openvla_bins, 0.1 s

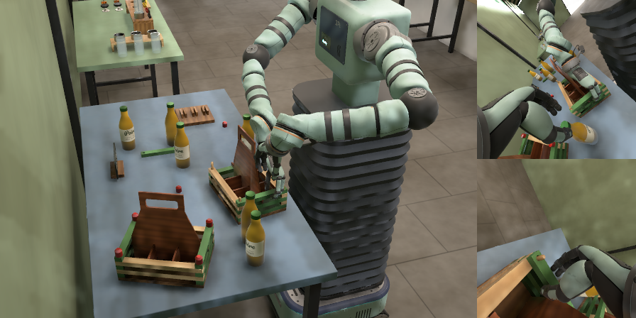R 98 98 1571, -21 87 45, 48 49 -73, 28, tips 13 17 105, 18 58 105, 3 58 106. L 79 34 1377, 1 84 54, 54 46 -71, 34, tips 13 -16 105, 18 -62 106, 4 -63 106. Base. Camera 1019, -1 -84 -54

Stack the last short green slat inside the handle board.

128 128 128 128 128 128 111 127 129 128 128 128 128 128 128 128 128 128 128 128 128 128 109 128 128 128 128 128 128 128 128 128 128 128 128
